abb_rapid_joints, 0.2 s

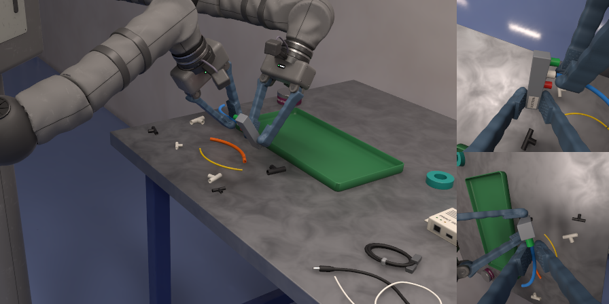R joints 66 27 -61 103 -143 94 75, 584 7 995, 32 45 -84, -50 -67 -55, 5. L joints 82 11 -80 42 -104 110 -124, 637 19 959, -27 -47 -84, -87 49 1, 18. Camera 869 -1079 1446, -23 88 -42, 96 27 3
T_ROB_R: MoveAbsJ [66.2,26.8,-60.8,102.8,-143.1,94.1,74.7], vmax, fine, tool0;
T_ROB_R: g_MoveTo 4.6;
T_ROB_L: MoveAbsJ [82.4,10.7,-79.8,42.1,-104.0,109.6,-124.0], vmax, fine, tool0;
T_ROB_L: g_MoveTo 18.4;

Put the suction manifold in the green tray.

T_ROB_R: MoveAbsJ [66.1,26.8,-61.0,103.7,-144.0,94.5,76.1], vmax, fine, tool0;
T_ROB_R: g_MoveTo 0.0;
T_ROB_L: MoveAbsJ [82.3,11.0,-79.7,42.5,-103.9,109.6,-124.4], vmax, fine, tool0;
T_ROB_L: g_MoveTo 0.0;
